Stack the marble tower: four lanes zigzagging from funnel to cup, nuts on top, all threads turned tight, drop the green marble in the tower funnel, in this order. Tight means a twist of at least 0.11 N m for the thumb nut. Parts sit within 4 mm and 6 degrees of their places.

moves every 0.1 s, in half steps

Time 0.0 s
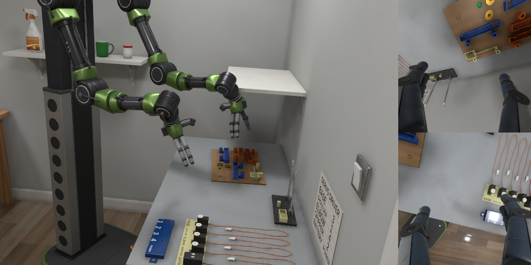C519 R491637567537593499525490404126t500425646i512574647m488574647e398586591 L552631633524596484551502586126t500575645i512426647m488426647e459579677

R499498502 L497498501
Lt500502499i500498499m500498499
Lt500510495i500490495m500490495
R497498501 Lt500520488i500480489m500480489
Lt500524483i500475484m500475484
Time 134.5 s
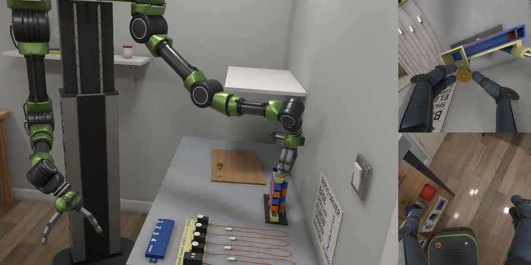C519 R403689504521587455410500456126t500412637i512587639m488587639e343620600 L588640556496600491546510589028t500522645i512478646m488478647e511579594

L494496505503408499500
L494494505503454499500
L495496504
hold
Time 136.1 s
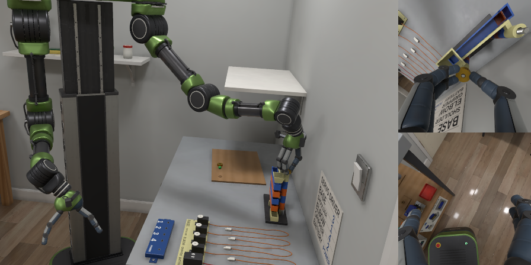C519 R403688504521587455410500456126t500412637i512587639m488587639e343620600 L588640556492600495585509552017t500517644i512483646m488482646e506587598

L498496499498618499500
L497496498498618499500t500484493
L497496498498610499500
L497496501497578498500
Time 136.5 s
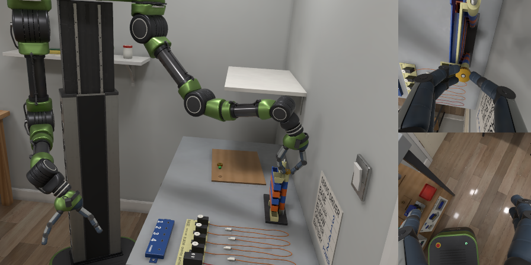C519 R403688504521587455410500456126t500412637i512587639m488587639e343620600 L588640555491600502598509483017t500517644i512483646m488483646e503593603

hold
L497494501498512499500
hold
hold
hold
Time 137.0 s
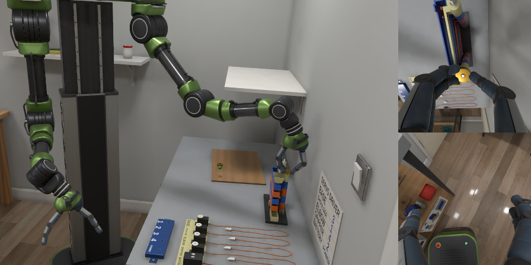C519 R403688504521587455410500456126t500412637i512587639m488587639e343620600 L588640555492600502594508467017t500517644i512483646m488483646e503594604

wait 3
L497492501500496500500t500492497i500506498m500507498
L499492502500492500500t500501500i500501500m500501500
L499494502500486500500t500502500i500499500m500499500
L498494503500474500500t500503500i500497500m500498500
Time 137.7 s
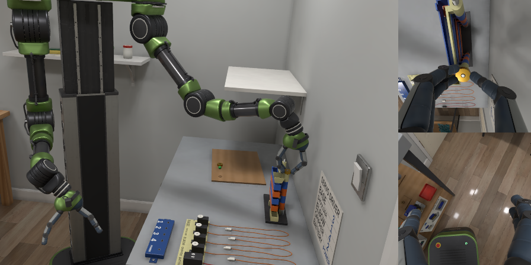C519 R403688504521587455410500456126t500412637i512587639m488587639e343620600 L588640555492600502595509471020t500518644i512482646m488481647e503594604

L495494504500438500500t500503500i500497500m500497500
L495496504502398501500m500498499
L495496504502372501500i500498500
L497496505503362499500
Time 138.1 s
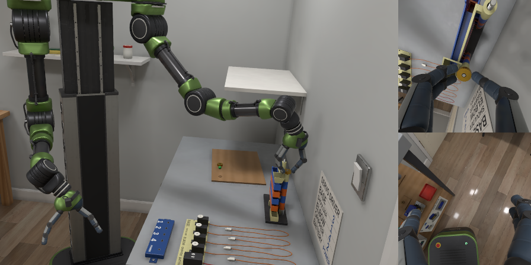C519 R403688504521587455410500456126t500412637i512587639m488587639e343620600 L588640556490600497597510522026t500521644i512479646m488478646e504591601

L497496505503358499500
L495498504503358499500t500501500i500499500m500499500
L495498504503358499500t500502500i500499500
L493498503503366499500t500503501
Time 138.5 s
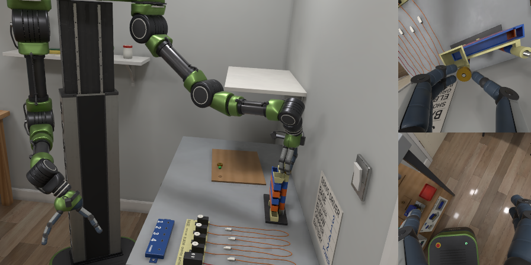C519 R403689504521587455410500456126t500412637i512587639m488587639e343620600 L588640556496600491546510588027t500522644i512478646m488478646e511579594

L494496505503406499500i500499501
L494496505503452499500
Li500499500
Lm500499501
